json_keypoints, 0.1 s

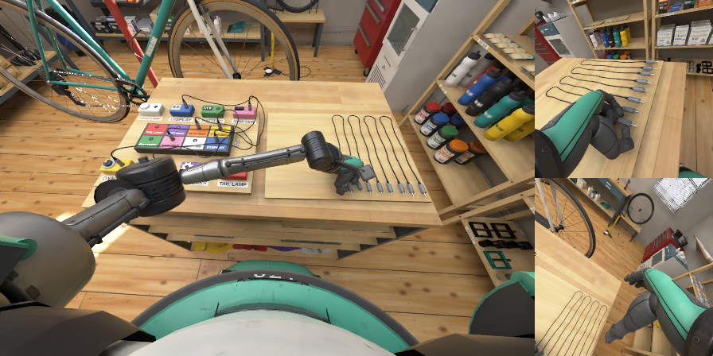R 572 -300 431, 0 0 -100, 100 0 0, 96, tips 15 -12 123, 21 106 124, 4 106 125, -13 107 122, -28 104 102. L 377 -221 5, -27 -26 -93, -68 73 -1, 10, tips 18 -29 106, 18 -65 107, 6 -43 75, -10 -40 66, -21 -39 60. Base. Head 3 53. Camera 121 4 473, 51 3 -86, 5 -100 -1
{"right": {"points": [572.8, -300.3, 550.6, 514.4, -300.5, 430.8, 630.4, -300.4, 430.4], "thumb": [14.9, -12.0, 123.1], "index": [21.1, 105.6, 124.2], "middle": [3.9, 106.3, 125.3], "ring": [-12.6, 106.7, 121.6], "little": [-28.2, 104.4, 102.2]}, "left": {"points": [409.4, -190.0, 116.7, 366.7, -210.0, 5.3, 387.4, -232.1, 5.5], "thumb": [17.5, -28.9, 106.3], "index": [17.5, -64.9, 107.5], "middle": [6.2, -43.5, 74.5], "ring": [-9.8, -40.4, 66.4], "little": [-21.4, -39.4, 59.6]}, "base": [0.0, 0.0, 0.000], "head": [0.051, 0.920]}

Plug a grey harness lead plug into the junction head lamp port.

{"right": {"points": [572.9, -300.5, 550.5, 514.5, -300.7, 430.7, 630.5, -300.6, 430.3]}, "left": {"points": [408.6, -190.3, 114.2, 365.8, -210.2, 2.8, 386.6, -232.3, 2.9], "thumb": [17.3, -28.3, 106.6], "index": [17.6, -64.7, 107.8], "middle": [6.1, -43.5, 74.8], "ring": [-9.8, -40.5, 66.3], "little": [-21.3, -39.5, 59.7]}, "base": [0.1, 0.0, 0.000]}
